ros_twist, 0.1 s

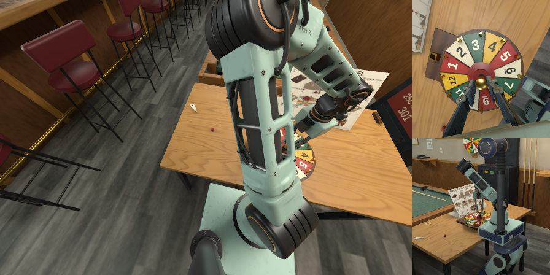R 351 -134 140, 0 -1 -100, -81 -59 0, 31. Base. Camera -14 151 660, 50 12 -86, 24 -97 0

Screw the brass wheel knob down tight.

twist: {linear: {x: 0.000, y: 0.000, z: 0.000}, angular: {x: 0.00, y: 0.00, z: 0.00}}
gripper: {position: 0.044}
cmd_vel: {linear: {x: 0.000, y: 0.000}, angular: {z: 0.00}}
